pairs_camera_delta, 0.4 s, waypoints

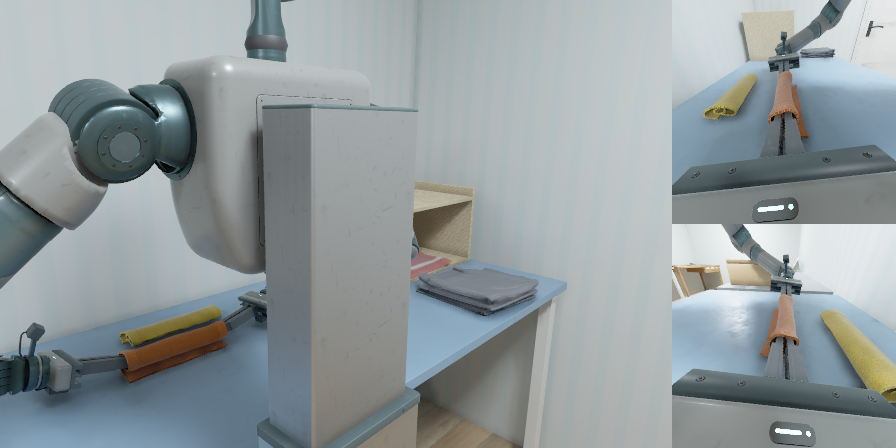R -306 276 1203, -68 38 -63, -70 -6 72, 5. L -464 306 1049, 67 9 73, 73 5 -68, 5. Base. Camera 563, 1 -98 -22

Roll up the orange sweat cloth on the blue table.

R: position x=+1 y=+0 z=+0 rotation rx=+7.7 ry=-0.3 rz=+4.5 grip=-1 | L: position x=+0 y=+0 z=+0 rotation rx=+4.4 ry=-2.0 rz=+7.2 grip=-1 | base forward=+0 left=+0 turn_left=+0.0
